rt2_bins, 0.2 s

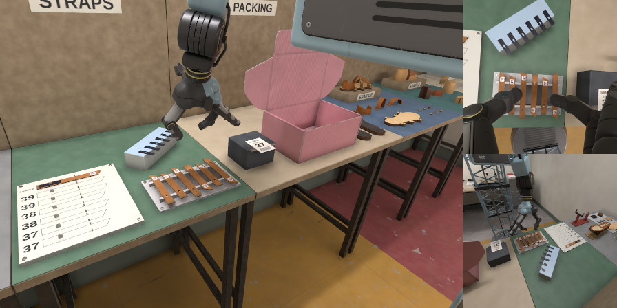R 616 29 162, 32 -13 -94, -13 -99 9, 48, tips 0 -44 171, 30 123 158, 0 26 160, -30 123 158. Base. Camera 12 442 496, 64 -60 -49, -66 -75 5

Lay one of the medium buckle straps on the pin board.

0 130 157 115 129 145 127 197 128 134 123 128 128 128 128 128 128 128 128 128 128 128 128
